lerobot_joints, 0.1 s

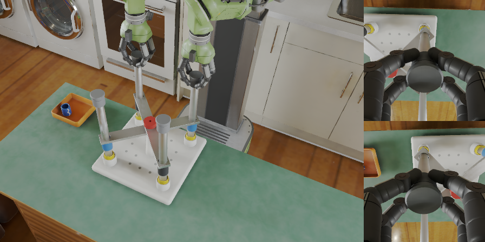R joints -11 11 77 24 120 147 41, 572 -100 331, 1 0 -100, 0 100 0, 6, tips 21 -10 143, 18 13 145, -18 13 145, -18 -15 145. L joints -11 11 78 23 121 147 42, 571 106 332, 1 0 -100, 0 100 0, 9, tips 20 11 145, 18 -14 145, -18 -14 145, -18 15 146. Torso joints 844. Base. Camera 1374 427 1081, -62 -28 -74, -45 89 4
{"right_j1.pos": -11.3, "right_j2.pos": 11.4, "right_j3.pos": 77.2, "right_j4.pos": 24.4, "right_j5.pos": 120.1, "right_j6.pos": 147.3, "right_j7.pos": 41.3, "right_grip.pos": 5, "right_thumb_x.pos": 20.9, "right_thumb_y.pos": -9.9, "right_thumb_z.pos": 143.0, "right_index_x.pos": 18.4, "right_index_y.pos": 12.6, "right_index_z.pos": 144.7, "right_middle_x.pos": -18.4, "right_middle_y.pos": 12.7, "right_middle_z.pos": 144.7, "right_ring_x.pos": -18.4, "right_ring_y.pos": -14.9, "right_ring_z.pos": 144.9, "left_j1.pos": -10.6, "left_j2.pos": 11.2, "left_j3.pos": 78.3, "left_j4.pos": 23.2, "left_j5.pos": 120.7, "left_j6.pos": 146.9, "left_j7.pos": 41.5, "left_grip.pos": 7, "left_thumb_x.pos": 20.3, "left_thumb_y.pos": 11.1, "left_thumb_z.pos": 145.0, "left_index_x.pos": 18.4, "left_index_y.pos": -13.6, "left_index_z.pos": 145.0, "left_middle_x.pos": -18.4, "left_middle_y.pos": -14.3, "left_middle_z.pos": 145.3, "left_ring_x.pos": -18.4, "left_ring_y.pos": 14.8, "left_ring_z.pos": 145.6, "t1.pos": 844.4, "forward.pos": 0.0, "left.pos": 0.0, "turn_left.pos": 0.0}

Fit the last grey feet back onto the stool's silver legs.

{"right_j1.pos": -11.1, "right_j2.pos": 12.0, "right_j3.pos": 74.2, "right_j4.pos": 25.5, "right_j5.pos": 121.6, "right_j6.pos": 145.8, "right_j7.pos": 42.4, "right_grip.pos": 0, "right_thumb_x.pos": 18.3, "right_thumb_y.pos": 13.2, "right_thumb_z.pos": 128.9, "right_index_x.pos": 18.4, "right_index_y.pos": -26.3, "right_index_z.pos": 117.9, "right_middle_x.pos": -18.4, "right_middle_y.pos": -25.1, "right_middle_z.pos": 118.8, "right_ring_x.pos": -18.4, "right_ring_y.pos": 25.3, "right_ring_z.pos": 119.1, "left_j1.pos": -10.5, "left_j2.pos": 11.7, "left_j3.pos": 75.3, "left_j4.pos": 24.3, "left_j5.pos": 122.1, "left_j6.pos": 145.2, "left_j7.pos": 42.8, "left_grip.pos": 0, "left_thumb_x.pos": 18.3, "left_thumb_y.pos": -1.9, "left_thumb_z.pos": 138.0, "left_index_x.pos": 18.4, "left_index_y.pos": 8.3, "left_index_z.pos": 134.0, "left_middle_x.pos": -18.4, "left_middle_y.pos": 7.7, "left_middle_z.pos": 134.3, "left_ring_x.pos": -18.4, "left_ring_y.pos": -9.2, "left_ring_z.pos": 133.6, "t1.pos": 843.3, "forward.pos": 0.1, "left.pos": 0.0, "turn_left.pos": 0.0}
